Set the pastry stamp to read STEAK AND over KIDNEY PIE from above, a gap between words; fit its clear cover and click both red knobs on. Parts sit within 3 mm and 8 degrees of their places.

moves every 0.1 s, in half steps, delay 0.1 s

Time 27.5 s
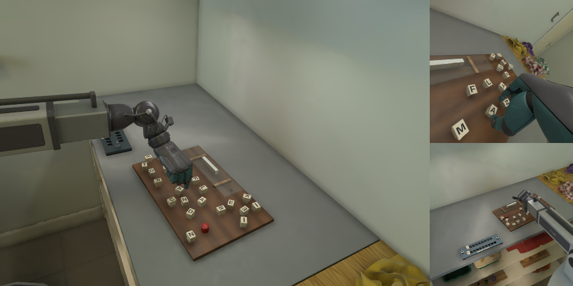C533 R481649424500600500584500446015t515524622i516572623m506536587r492531578l482532570e433597425

R500528500
R502526501
R502516501
hold
hold
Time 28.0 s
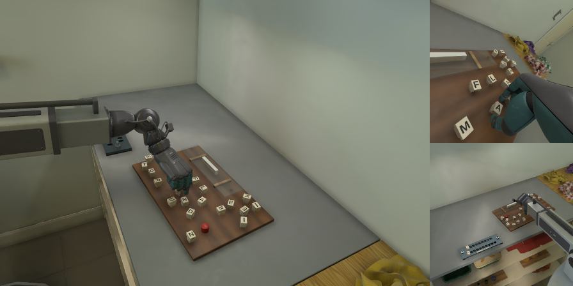C533 R481654424500600500584500446015t515524622i516572623m506536587r492531578l482532570e433602425

hold
Rt500504500i499499500
Rt500506500i499498500
Ri500497500
Rt500505500i500496500
Rt500505500i500496500
Rt500505500i500496500
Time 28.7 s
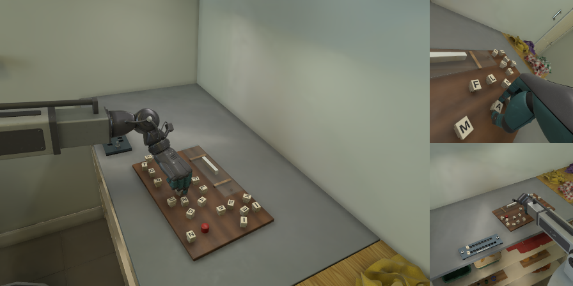C533 R481654424500600500584500446007t515530622i515568623m506536587r492531578l482532570e433602425

Rt500502500i500498500
Rt500505498i501494499m500500499
Rt501511496i502488498m500498496r500499496l501499497
Rt501515494i502484497
R499492502m500498496r500499496l502499496
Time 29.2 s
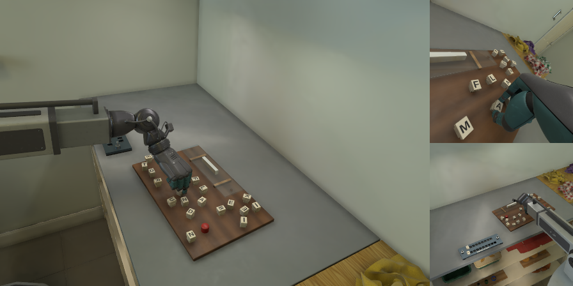C533 R481654424500600500584500446003t515533622i515566623m506535584r492531576l482532569e433602425

R497472507500498500500t501516494i502484496m500498496r500499496l502500496
R478460529500490500500t502517494m500498496r500499496l502500496
R451458565500478500500m500499496r500499496l501499496
R427470592500470500500m500499496r500499496l501499496
R416486607500466500500m500499496r500499496l500499496
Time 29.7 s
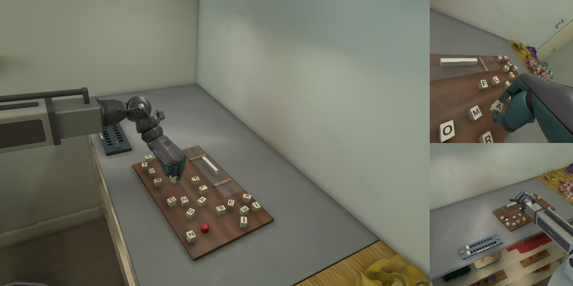C533 R472646435500600500590500457002t515532622i515565623m507533578r492529571l484530562e423595431

R412498612500464500500m500499496r500499496
R412502612500464500500m500499496r500499496l500500498
R412502612501464503500
R414502612501464503500m500500497r500500497l501501499
R412500616502464501500
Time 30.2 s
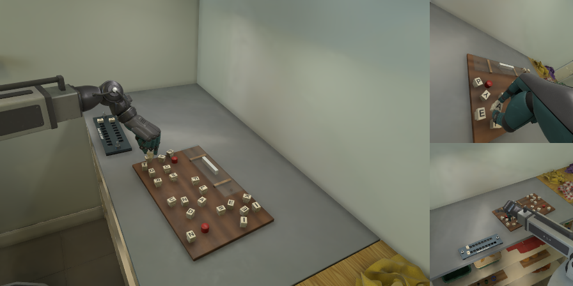C533 R450645462501600499599499485001t515532622i515565623m507531573r492528567l483530558e406595444

R411502613502464501500
R412502612501464503500t503516494m500501498r499501498l500501500
R412502612501462503500
R413500614502462501500
R413502614502464501500
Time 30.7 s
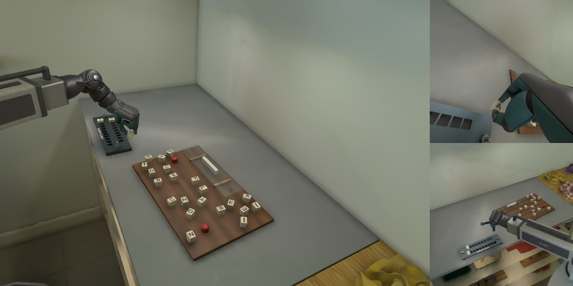C533 R427645492501600499598499518001t516533622i515565623m507533570r492529565l483531557e388595461

R415506609501466503500
R422514599501468503500
R440520578502474501500
R463524551504482502500
R484520526
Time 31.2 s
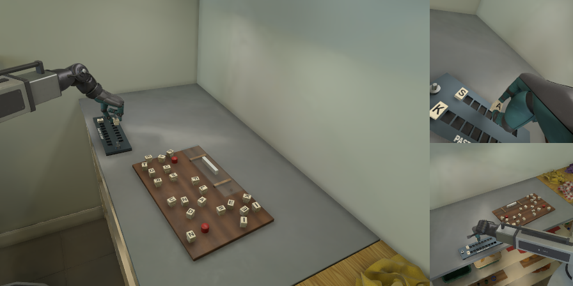C533 R407648516502600499590499544001t516533622i515565623m507533570r492529565l483531557e374597478

R494510508501496503500
hold
R503500499
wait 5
R503500497
hold
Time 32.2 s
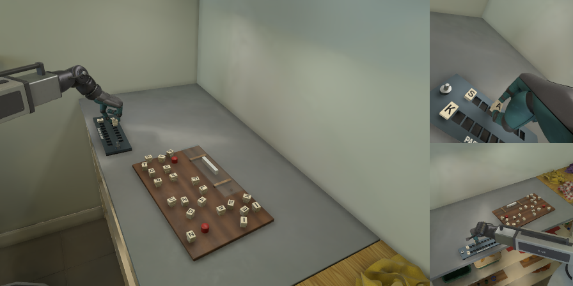C533 R406650518500600500589500546001t516533622i515565623m507533570r492529565l483531557e373599479

hold
hold
R503502499501500498500
R499506497499498497500
R497508497499498497500
R498510499499498497500
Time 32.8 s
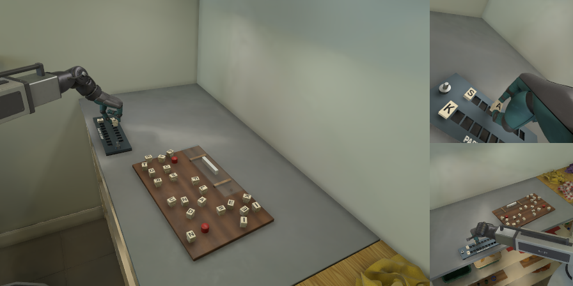C533 R406651518501600500588499547001t516533622i515565623m507533570r492529565l483531557e372599479

R500512500t500516495r500500498
R503512499
R503510499
R503510499
R503512499t502516494
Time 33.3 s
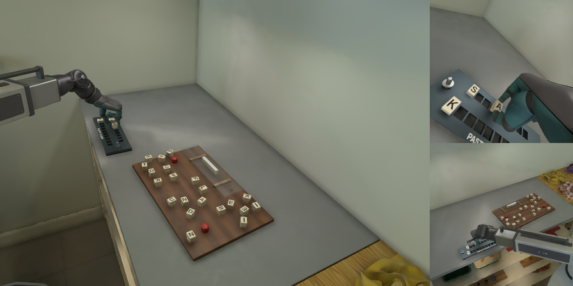C533 R405654518503600499588498547001t515533622i515565623m507533570r492529565l483531557e371602479

R503512499
R503510499
R503506499
hold
hold
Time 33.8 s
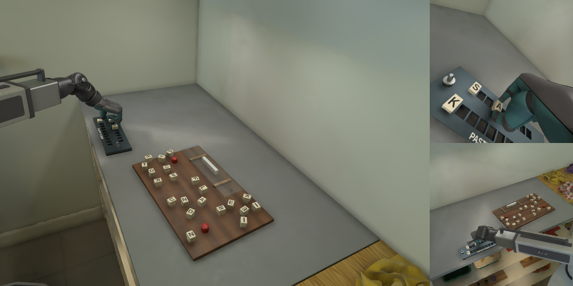C533 R405656518503600499588498547001t515533622i515565623m507533570r492529564l483531557e371604479

Rt502511496i502489498
Rt500503499i500497499r500500499
Rt500499500i500501500r500500501
Rr499500500
Rt500499500r500500499
Rt500498500i500501500r500500499
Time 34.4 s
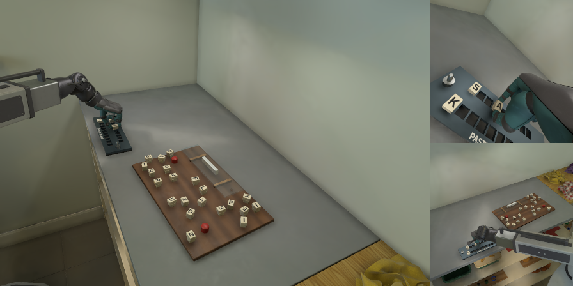C533 R405656518503600499588498547004t515532622i515568623m507533570r492529565l483531557e372604479

Rt500496500i500503500
Rt500495500i500504500
Rt500495500i500502500
Rt500496500i500499500
R503496499i500498500
R505480498i500497500
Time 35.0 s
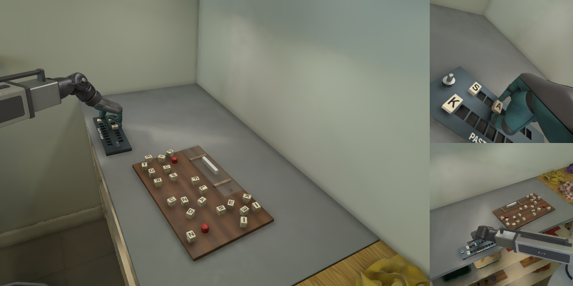C533 R405656518503600499588498547010t515527622i515571623m507533570r492529565l483531557e372604479

R516464490500502500500t500499500i500498500m500500504r500500503l500499503
R547456464500508500500t501499500i499500500m500501505r500499505l499500504
R580460440500514500500i500501500m500502511r499502509l499500509
R604476422502520501500t500499500i500502500m500501506l500500505
R609492415500522500500m500501504r499502507l500502507
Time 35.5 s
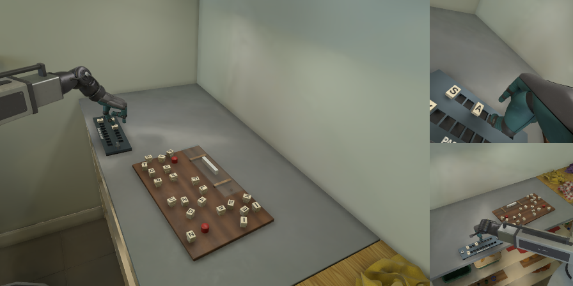C533 R414648511503600499590498543012t515525622i515569623m507533576r492529571l482531561e378597474

R611498414500520500500m500501503r500501504l500501506
R613500415500520500500
R614500413500522500500m500501503
R611500414498522499500m499501503
R613500415498520499500m499501503l500501501
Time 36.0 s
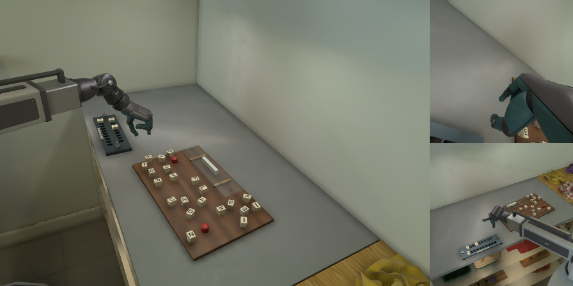C533 R443647488501600500597499525013t515524622i515571623m507535582r491531578l482532570e400596459

R614500413498520499500m500501503
R614502413500522500500
R613502415500522500500m500501502
R613502415498522499500
R614500413498522499500
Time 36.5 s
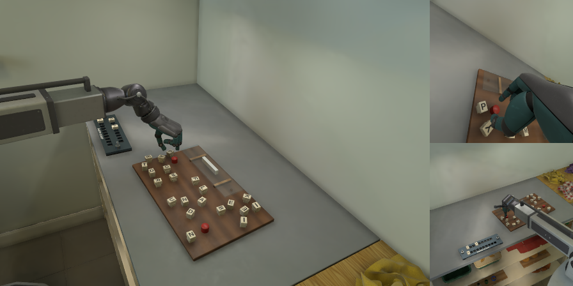C533 R472647466500600500600500506014t515524622i515571623m507536586r491531578l482532570e424596446

R611500414501520498500
R613502415501520498500
R612502417498520499500
R612502417498522499500
R613502415498522499500
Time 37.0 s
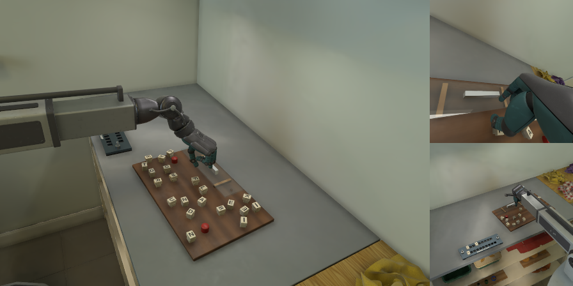C533 R504646441500600500599500486014t515524622i515571623m506537587r491531578l482532570e456596430

R611502416500520500500
R604502422500520500500
R589504435499518497500
R562510456499512497500
R536514474
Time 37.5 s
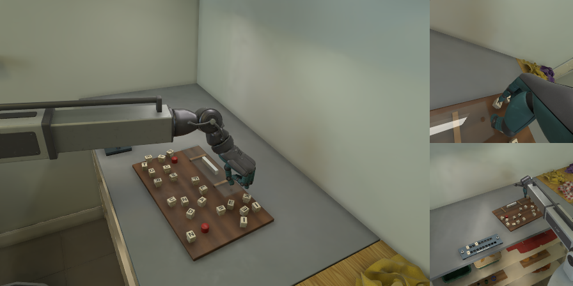C533 R528647422499600500595501470014t515524622i515571623m506537587r491531578l482532570e477596419

R516510490498502499500
hold
hold
hold
hold
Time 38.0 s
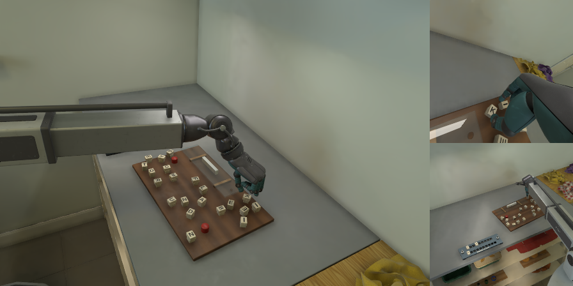C533 R533649418500600500594500467014t515524622i515571623m506537587r491531578l482532570e482598417

hold
hold
R499500502
R497500503
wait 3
R502510501
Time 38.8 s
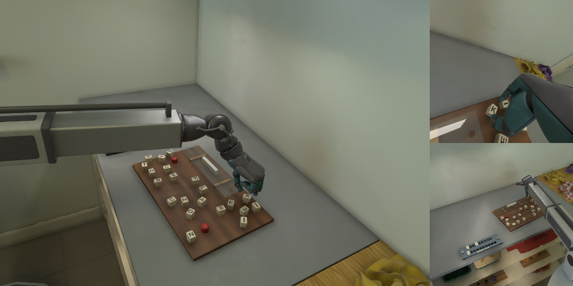C533 R533649418500600499594500467014t515524622i515571623m506537587r491531578l482532570e481598418

R502520501
R500526500
R500524500
R500516500
hold
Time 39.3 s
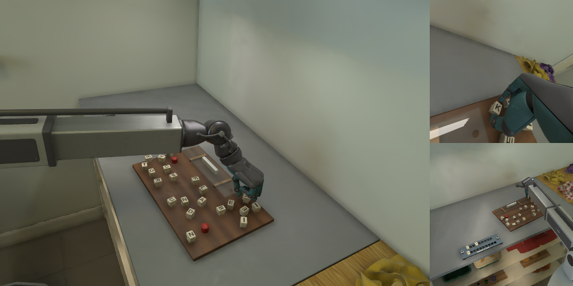C533 R533654418500600499594500467014t515524622i515571623m506537587r491531578l482532570e481602418

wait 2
Rt500503500i500498500
Rt500505500i500497500
Ri500497500
Rt500504500i500496500
Rt500504500i500496499
Ri500495499
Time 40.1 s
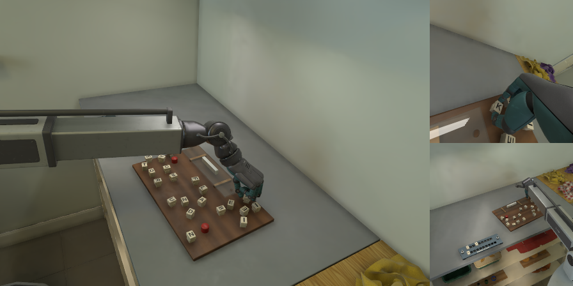C533 R533654418500600499594500467007t515530622i515567623m506537587r491531578l482532570e481603418

Rt500501500i500499500
Rt501507497i501494499m500499498r500500498l501500499
Rt501513496i502488498m500498496r500499496l501499496
Rt501514495i502485497m500498496l502499496
R499492502500498500500m500498496r500499496l502499496
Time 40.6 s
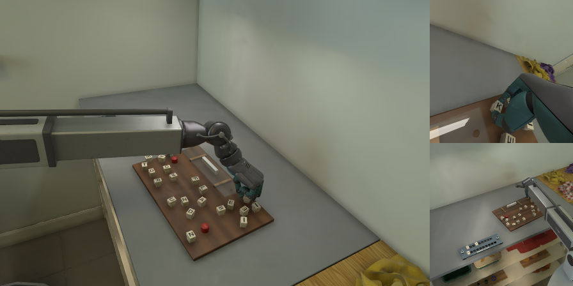C533 R533654418500600499594500467004t515532621i516565623m506535584r492531576l482532567e481603418

R496474505t501515495i502485496m500498496r500499496l502500496
R476460520500496500500m500499496r500499496l501499496
R442458546500490500500m501499496r500499496l501499496
R413468566500484500500t502515495m501499496r500499496l500499496
R396484578500480500500m500499496r500499496
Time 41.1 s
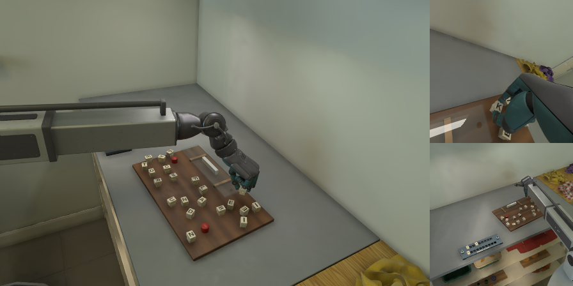C533 R527647423500600500596500471003t515531622i515564622m506533579r492529571l484531562e475597420

R395496582500480500500m500499496r500499496l500500498
R394500584499480502500m500499496r500500496l500501498
R392500583501480503500
R392500583501480503500m500500497r500500497
R392500583502480501500
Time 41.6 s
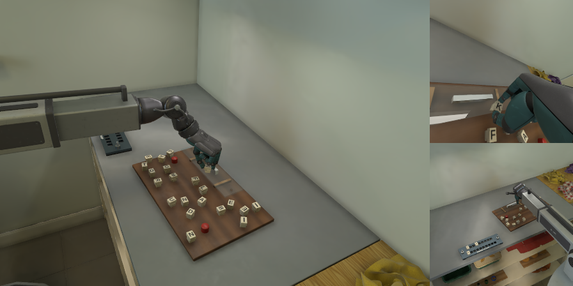C533 R499645444501600499599499489002t515531622i515564622m507532573r492528566l483531557e448595433

R395502582500480500500m500500497r500500497
R393502581499478502500
R391502585501478503500
R394500584501480503500
R395500582501480503500
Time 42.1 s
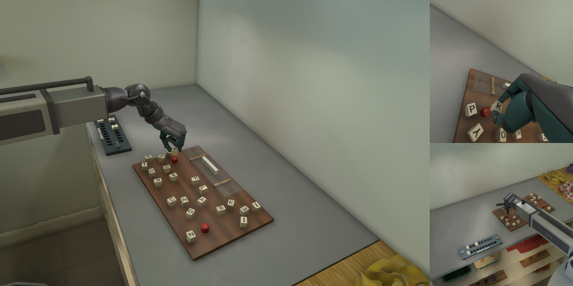C533 R470645466501600499600499508002t515531622i515564622m507532570r492528564l483531556e422595446

R391502585500480500500
R395502582500480500500
R392502583501480503500
R395500582501480503500
R395500582501480503500
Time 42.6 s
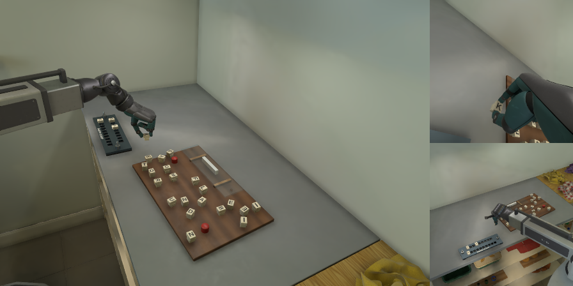C533 R441645488501600499597499525002t515531622i516564622m507532570r492528564l483531556e399595459

R395500582501478503500
R401506578502480501500
R410514571502482501500
R431522556501486503500
R457524536499492502500
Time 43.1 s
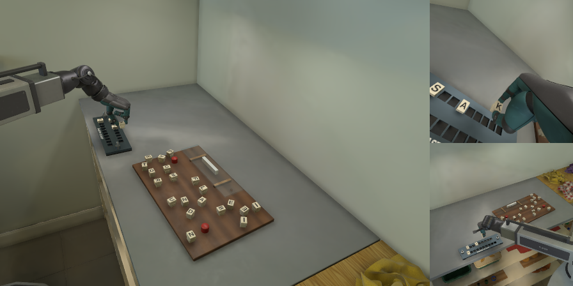C533 R414646509502600499591499542002t515531622i516564622m507532570r492528564l483531556e378596472

R482518516500496500500
R495510506
hold
hold
hold
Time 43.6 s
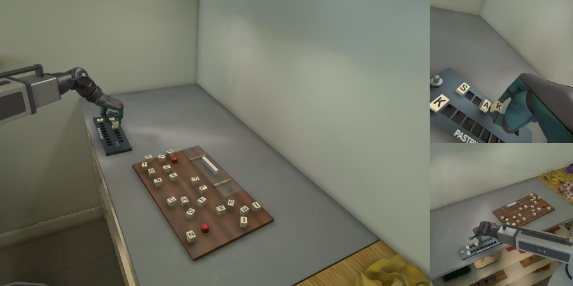C533 R408650514502600499589499546002t515531622i516564622m507532570r492528564l483531556e374599476

Rt503516495i502486497
hold
R503500497
hold
R503500497
hold
